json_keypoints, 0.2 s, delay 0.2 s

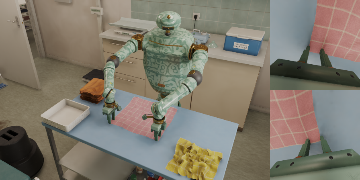R 628 -145 13, 0 1 -100, 100 0 0, 35. L 627 192 13, 0 0 -100, -100 -1 0, 34. Base. Camera 1613 611 1001, -74 -43 -52, -49 87 -2
{"right": {"points": [627.2, -145.8, 133.3, 600.3, -144.9, 13.2, 654.8, -145.0, 13.4]}, "left": {"points": [626.8, 192.5, 133.2, 599.7, 192.0, 13.2, 653.9, 192.6, 13.2]}, "base": [0.0, 0.0, 0.000]}

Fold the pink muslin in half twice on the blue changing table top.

{"right": {"points": [625.1, -145.6, 129.2, 600.6, -144.8, 9.1, 650.1, -144.9, 9.2]}, "left": {"points": [625.1, 193.1, 129.6, 599.6, 192.2, 9.6, 650.9, 192.7, 9.7]}, "base": [0.0, -0.2, 0.000]}
